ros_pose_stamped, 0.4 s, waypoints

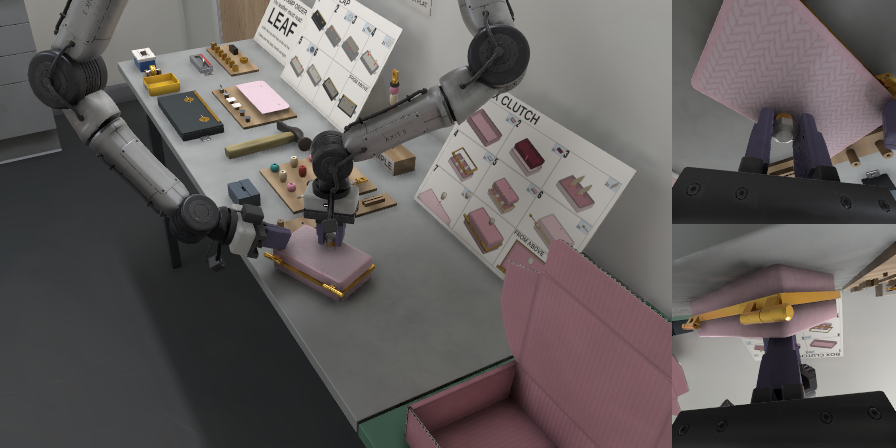R 169 -130 72, 19 89 -42, -98 21 -1, 0. L 204 -41 73, 0 0 -100, -63 -77 0, 23. Base. Camera 1148 -534 871, -72 38 -59, 47 89 1
right_pose: {position: {x: 0.1686, y: -0.1296, z: 0.0718}, orientation: {x: -0.532, y: 0.654, z: 0.336, w: 0.420}}
right_gripper: {position: 0.0000}
left_pose: {position: {x: 0.2037, y: -0.0410, z: 0.0730}, orientation: {x: -0.942, y: 0.336, z: 0.000, w: 0.001}}
left_gripper: {position: 0.0227}
base: {forward: 0.0000, left: 0.0000, turn_left: 0.000}

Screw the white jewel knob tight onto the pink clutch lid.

right_pose: {position: {x: 0.1669, y: -0.1296, z: 0.0669}, orientation: {x: -0.535, y: 0.657, z: 0.333, w: 0.414}}
left_pose: {position: {x: 0.2036, y: -0.0411, z: 0.0740}, orientation: {x: -0.887, y: 0.462, z: 0.000, w: 0.001}}
left_gripper: {position: 0.0167}
